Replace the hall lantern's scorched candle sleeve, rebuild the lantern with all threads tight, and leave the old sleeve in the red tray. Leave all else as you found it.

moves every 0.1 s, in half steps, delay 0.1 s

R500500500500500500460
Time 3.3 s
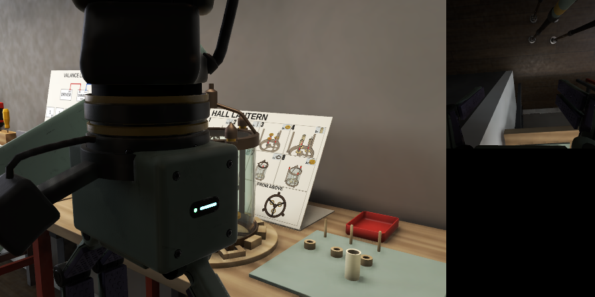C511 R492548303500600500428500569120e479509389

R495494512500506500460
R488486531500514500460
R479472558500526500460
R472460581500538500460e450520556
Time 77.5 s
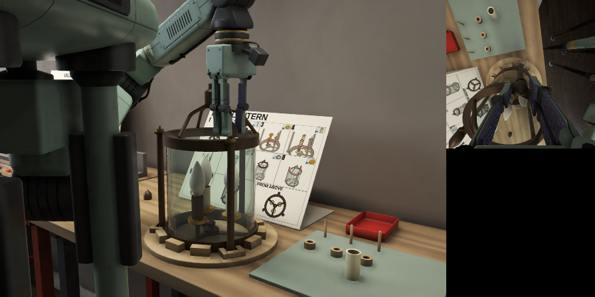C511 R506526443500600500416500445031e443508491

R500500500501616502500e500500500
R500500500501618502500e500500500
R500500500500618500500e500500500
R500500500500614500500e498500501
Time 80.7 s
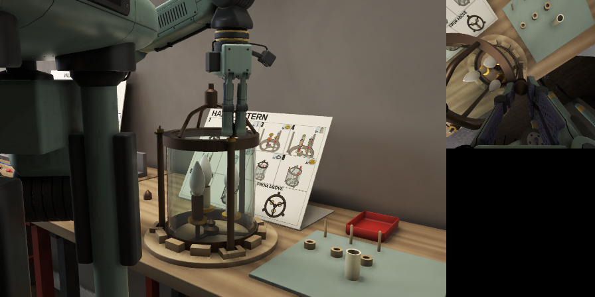C511 R506526443500600500537500407023e433497485

R502500499500384500500e502502501
R502500499500384500500e502502501
R500500500500382500500e501502502
R500500500499382498500e500502500
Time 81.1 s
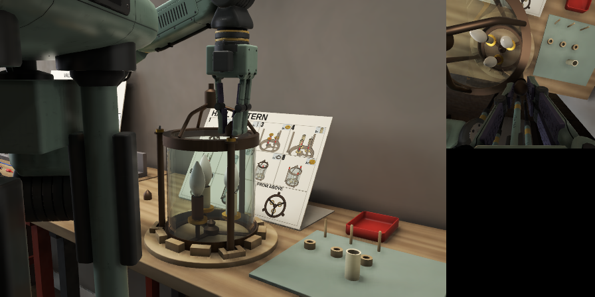C511 R506526443500600500593500463023e434497485

R501500502500380500500e494496495
R500500500500388500500e486484487
R500498500500428500500
R500496500
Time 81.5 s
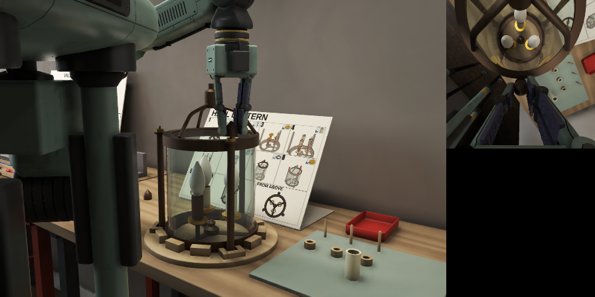C511 R506526443500600500591500541023e432496484

R500496500500496500500
R500496500
hold
R500498500
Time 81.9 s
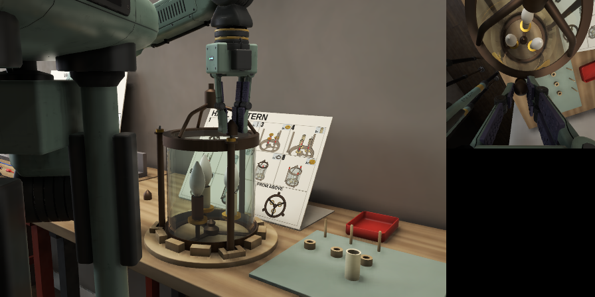C511 R506525443500600500589500546023e431494483

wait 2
R498482501500504500500
R492464502500508500500
R471452506500514500500e492502500
R441452513500520500500e474516510
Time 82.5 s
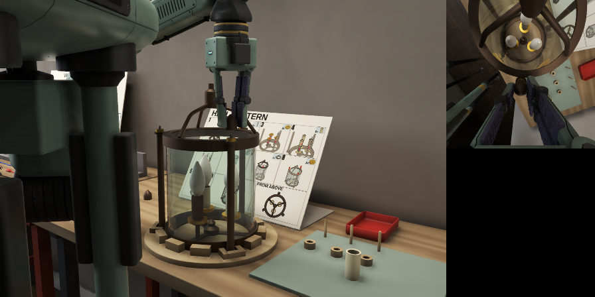C511 R506521443500600500590500543023e431494482

R412464526500528500500e441524511
R390478536501534502500e393514492
R385494550501536502500e359506468
R393504562501536502500e357506452
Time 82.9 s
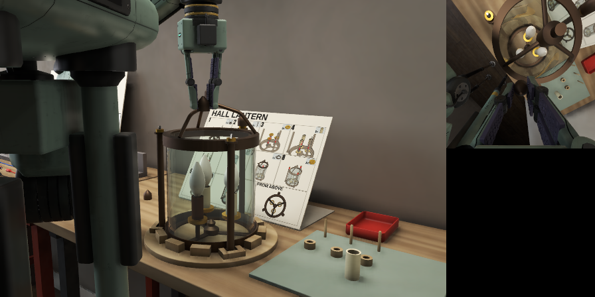C511 R489514448501600500597499526023e418497483

R418514582501536502500e382512453
R443522598501534502500e417516464
R467532614501534502500e449522484
R483536620501536502500e476528505
